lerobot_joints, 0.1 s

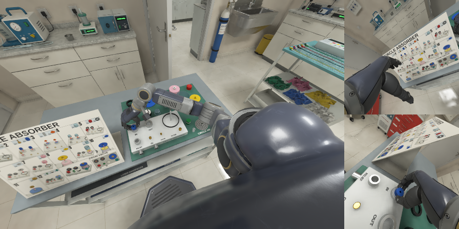R joints 30 53 -71 86 71 -71 -35, 478 -13 80, 0 0 -100, 21 98 0, 21, tips 15 29 124, 24 65 125, 6 64 125, -10 42 56, -22 42 51. L joints -91 -67 146 124 83 -114 16, 319 371 309, 0 0 -100, -100 0 0, 96, tips 15 12 123, 21 -106 124, 4 -106 125, -13 -107 122, -28 -104 102. Torso joints 558. Base. Head -30 54. Camera 96 -36 630, 51 -30 -81, -50 -86 0
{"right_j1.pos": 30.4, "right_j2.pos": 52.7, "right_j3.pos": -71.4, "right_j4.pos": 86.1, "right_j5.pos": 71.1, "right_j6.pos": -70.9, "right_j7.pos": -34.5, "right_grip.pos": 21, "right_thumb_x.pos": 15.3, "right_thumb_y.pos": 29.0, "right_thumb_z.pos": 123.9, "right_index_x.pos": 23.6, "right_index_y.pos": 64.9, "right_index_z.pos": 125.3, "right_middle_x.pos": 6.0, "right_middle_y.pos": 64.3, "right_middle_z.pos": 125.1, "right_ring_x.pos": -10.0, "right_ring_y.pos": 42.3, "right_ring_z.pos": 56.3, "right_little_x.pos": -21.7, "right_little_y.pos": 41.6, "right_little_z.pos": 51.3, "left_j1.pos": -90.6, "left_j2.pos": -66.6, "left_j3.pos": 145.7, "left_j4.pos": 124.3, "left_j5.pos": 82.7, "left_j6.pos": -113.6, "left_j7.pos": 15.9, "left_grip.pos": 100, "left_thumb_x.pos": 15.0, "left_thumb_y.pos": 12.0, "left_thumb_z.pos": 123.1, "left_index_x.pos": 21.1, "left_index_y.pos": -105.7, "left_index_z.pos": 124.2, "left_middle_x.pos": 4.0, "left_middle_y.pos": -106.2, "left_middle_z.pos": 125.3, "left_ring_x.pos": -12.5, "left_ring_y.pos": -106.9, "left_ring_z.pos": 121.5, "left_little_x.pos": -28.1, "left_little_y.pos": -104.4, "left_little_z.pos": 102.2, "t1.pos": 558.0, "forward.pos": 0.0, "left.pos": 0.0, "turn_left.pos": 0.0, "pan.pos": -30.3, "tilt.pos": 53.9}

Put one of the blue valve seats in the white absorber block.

{"right_j1.pos": 30.4, "right_j2.pos": 52.7, "right_j3.pos": -71.4, "right_j4.pos": 86.0, "right_j5.pos": 71.1, "right_j6.pos": -70.9, "right_j7.pos": -34.5, "right_grip.pos": 6, "right_thumb_x.pos": 16.2, "right_thumb_y.pos": 37.6, "right_thumb_z.pos": 121.9, "right_index_x.pos": 23.1, "right_index_y.pos": 60.1, "right_index_z.pos": 123.9, "right_middle_x.pos": 6.0, "right_middle_y.pos": 59.9, "right_middle_z.pos": 123.6, "right_ring_x.pos": -10.5, "right_ring_y.pos": 41.9, "right_ring_z.pos": 56.7, "right_little_x.pos": -21.0, "right_little_y.pos": 40.7, "right_little_z.pos": 52.0, "left_j1.pos": -90.6, "left_j2.pos": -66.6, "left_j3.pos": 145.7, "left_j4.pos": 124.3, "left_j5.pos": 82.7, "left_j6.pos": -113.6, "left_j7.pos": 15.9, "left_grip.pos": 100, "left_thumb_x.pos": 15.0, "left_thumb_y.pos": 12.0, "left_thumb_z.pos": 123.1, "left_index_x.pos": 21.1, "left_index_y.pos": -105.7, "left_index_z.pos": 124.2, "left_middle_x.pos": 4.0, "left_middle_y.pos": -106.2, "left_middle_z.pos": 125.3, "left_ring_x.pos": -12.5, "left_ring_y.pos": -106.9, "left_ring_z.pos": 121.5, "left_little_x.pos": -28.1, "left_little_y.pos": -104.4, "left_little_z.pos": 102.2, "t1.pos": 558.0, "forward.pos": -0.1, "left.pos": -0.1, "turn_left.pos": 0.0, "pan.pos": -30.2, "tilt.pos": 53.9}
